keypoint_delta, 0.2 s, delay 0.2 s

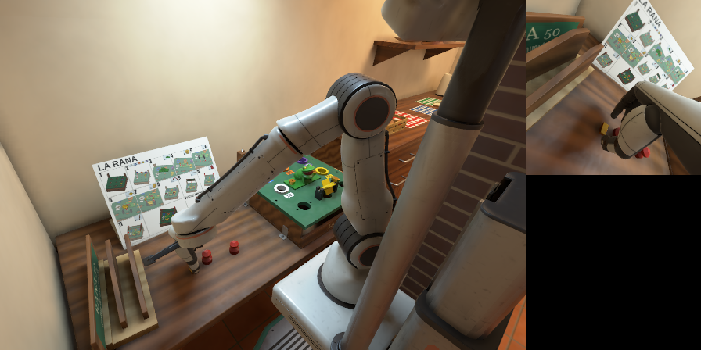R -188 656 550, 11 99 7, -53 0 85, 28, tips 22 33 176, 22 101 178, 9 62 106, -14 57 94, -30 55 85. Base. Camera 705, 3 52 85, 100 -5 0

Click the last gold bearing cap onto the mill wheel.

R500519500498500504503500496t500499500i500499500m500500500r500500499l500500500 B500500500
